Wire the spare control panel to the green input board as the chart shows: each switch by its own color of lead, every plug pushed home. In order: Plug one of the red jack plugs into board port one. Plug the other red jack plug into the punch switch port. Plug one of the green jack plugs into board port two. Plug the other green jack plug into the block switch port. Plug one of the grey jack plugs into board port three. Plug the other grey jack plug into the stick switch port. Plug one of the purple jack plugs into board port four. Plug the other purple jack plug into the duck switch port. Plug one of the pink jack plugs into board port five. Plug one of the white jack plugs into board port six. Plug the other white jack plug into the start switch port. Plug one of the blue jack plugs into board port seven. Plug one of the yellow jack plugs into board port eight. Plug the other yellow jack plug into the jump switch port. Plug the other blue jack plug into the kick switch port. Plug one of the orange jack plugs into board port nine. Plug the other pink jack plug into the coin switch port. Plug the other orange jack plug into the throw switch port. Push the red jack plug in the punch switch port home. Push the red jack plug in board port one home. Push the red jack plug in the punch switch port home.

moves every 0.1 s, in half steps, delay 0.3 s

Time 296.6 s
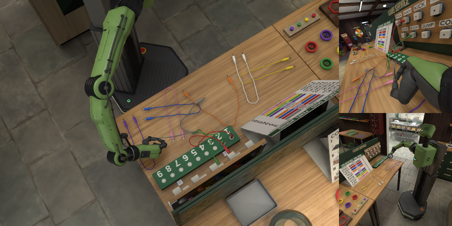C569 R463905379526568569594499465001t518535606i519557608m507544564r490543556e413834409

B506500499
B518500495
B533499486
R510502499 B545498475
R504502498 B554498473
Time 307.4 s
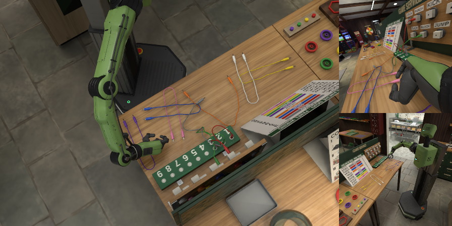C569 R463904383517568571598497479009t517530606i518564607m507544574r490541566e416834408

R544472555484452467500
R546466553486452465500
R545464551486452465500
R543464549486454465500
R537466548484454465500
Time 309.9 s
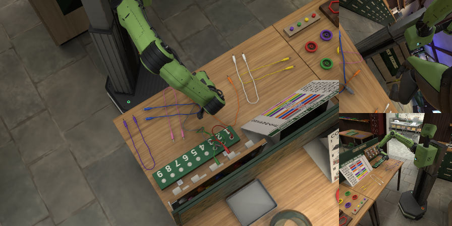C569 R514874431527585546437479575009t517530606i518564607m507544574r490541566e471790414

R500500498
hold
hold
hold
hold
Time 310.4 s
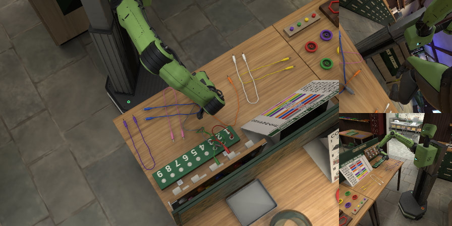C569 R513874430527585546437479575009t517530606i518564607m507544574r490541566e471790414

R500502502
R500512500e500512500
R500524500e498526500
R500538500e498538500
R500548500e500544500
R500554500e502548500
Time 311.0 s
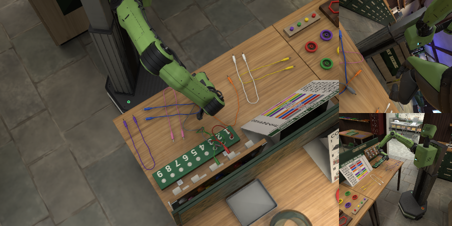C569 R513876430527585546437479575009t517530606i518564607m507544574r490541566e471791414

R502550500e500546500
R502548502e500546500
R502548502e500546500
R500546500e500544500
R502544500e500544500
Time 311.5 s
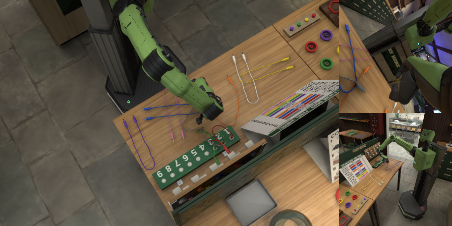C569 R513889430527585546437480575009t517530606i518564607m507544574r490541566e471803414

R502544500e500544500
R502544500e500544500
R500546500e500546500
R500548500e500546500
R500542500e498544500
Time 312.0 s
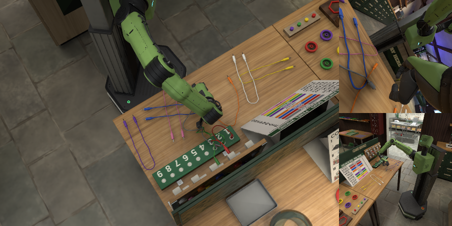C569 R513901430527585546437480575009t517530606i518564607m507544574r490541566e471815414

R502532500e496538500
R502516502e496524500
hold
R498500502
hold
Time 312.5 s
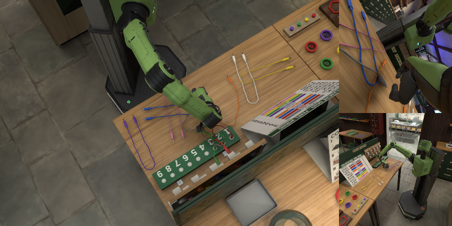C569 R513912430527585546437479575009t517530606i518564607m507544574r490541566e471827414

hold
hold
hold
hold
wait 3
R494508500509502479500
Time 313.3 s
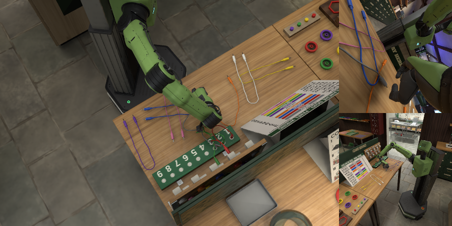C569 R513912430527585546437479575009t517530606i518564607m507544574r490541566e471828414

R488518503517504457500
R486526503519504449500
R488532503513504453500
R494534502504504472500
R498532502497504488500
R500526502494502496500
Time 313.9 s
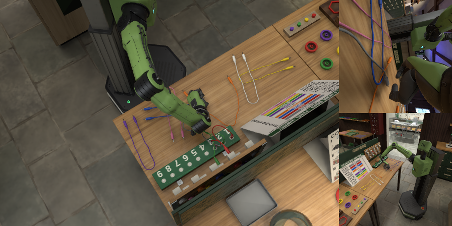C569 R512916431553565554434492575009t517530606i518564607m507544574r490541566e457835407

R500520500494502498500
R500510500
hold
Rt501500501
Ri500500501
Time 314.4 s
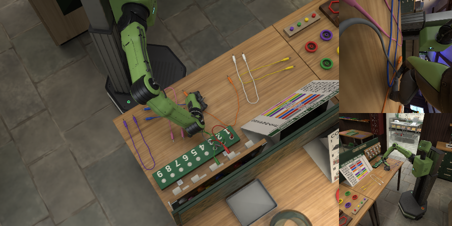C569 R512922431558564551435498576009t517530605i518564607m507544574r490541566e456838407

Rt501499502
R498504500
Ri500499501
Rt502499502
Rt501503501i500496500
R500504500t501504500i501495500
Rt501504500
Rt501503500i501495500
Ri501495500
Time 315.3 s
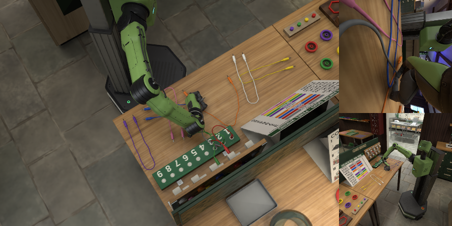C569 R512922431558564551435498576008t517531606i518564608m507544574r490541566e456838407

Rt501502500
Rt501502500i501495500
Rt501498500i500499500
R500504498t501505497i501492496m500500498r500500499
Rt502513492i503486491m500500497r500500497
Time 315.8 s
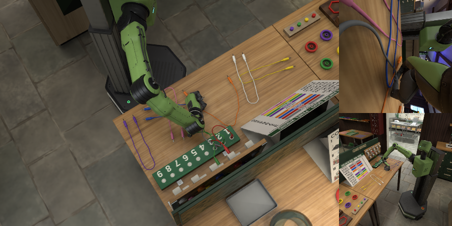C569 R512922431558564551435498576002t517535606i518560608m507544574r490541566e456838407

R500502498500500500500t503518489i504482488m500500497
R500500498m500500497r500500497
R500498498t503519489i504481489m500500497r500500497
R500488500502500502500m500500497
R500476500506498502500t503517490i504483489m500500497r500501497
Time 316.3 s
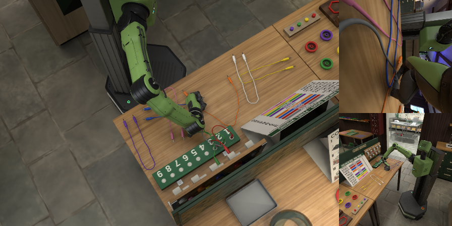C569 R512922431558564551435498576000t517536605i518559607m507544572r490541563e456838407

R500458500510496503500t502513492i503487491m500500497
R500450500510496503500t501508495i502491494m500500497r500501497
R500466500508496501500i502491495m500500497
R498486500i502492495m500500497r500501498
Rm500501498r500501498
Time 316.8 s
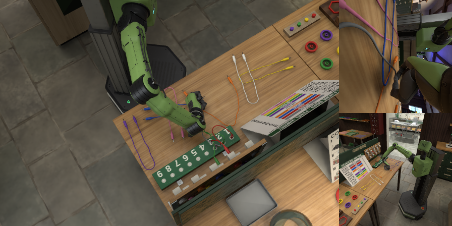C569 R512917431556562554434494575000t517536606i518558608m507544567r490542559e455837407

hold
R500500502
Rt501507496
Rt501506497i501494496
Ri500495497
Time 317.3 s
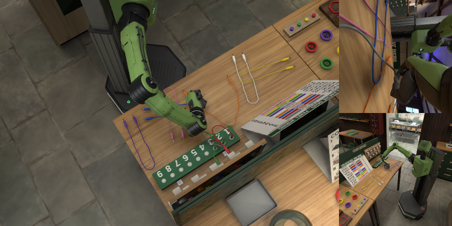C569 R512912431555561557433491574001t517535606i519558608m507545563r490543556e454836407

Rt500505498
Rt500504498i500496498
hold
hold
B496500500
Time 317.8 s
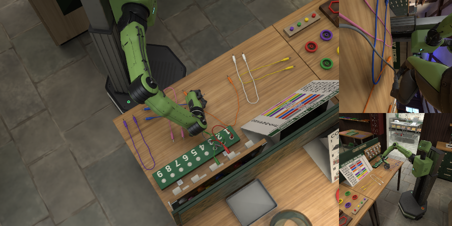C569 R512912431555561557433491574001t517535606i518558608m507545563r490543555e454836407

Rt501503498 B484500499
B471500500
B467500502
Rr500500501 B476500503
Rt500504499i501497499m500500501
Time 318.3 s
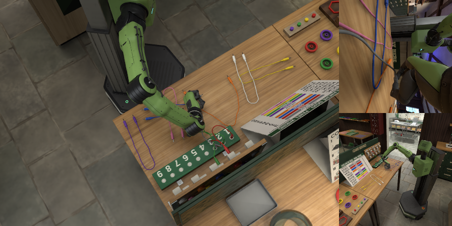C569 R505913431555561557434490574001t518535606i518558608m507545563r490543555e447836408

hold
hold
hold
Ri500496498
hold
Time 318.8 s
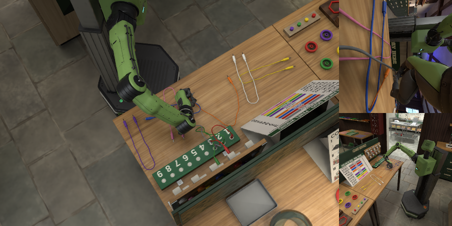C569 R501912433555561557433491574001t518535606i519558608m507545563r490543556e443836409

hold
hold
hold
hold
hold
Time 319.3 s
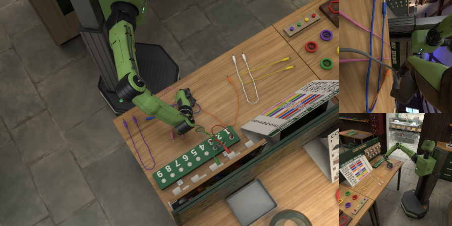C569 R500912433555561557433491574001t517535606i518558608m507545564r490543556e442836409

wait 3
R525484460492522507500
R549466421485544513500
R558452410487554515500
R559442420493558512500t500505498i501495497
R561434428496560506500t500506498i501494497
